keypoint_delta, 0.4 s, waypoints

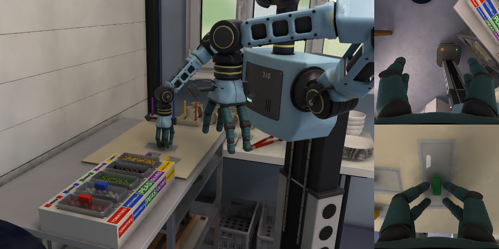R -91 583 1484, 1 100 0, 26 0 96, 24, tips 18 -20 131, 19 20 131, -19 20 131, -19 -20 131. L 88 280 761, 0 100 0, -36 0 93, 112, tips 19 66 131, 19 -66 131, -19 -66 131, -19 66 131. Base. Camera 619, 0 32 95, 100 -1 0

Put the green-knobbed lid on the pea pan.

R500500500503501509497501490t500505500i500495500m500496500r500504500 L500500500 B500500500
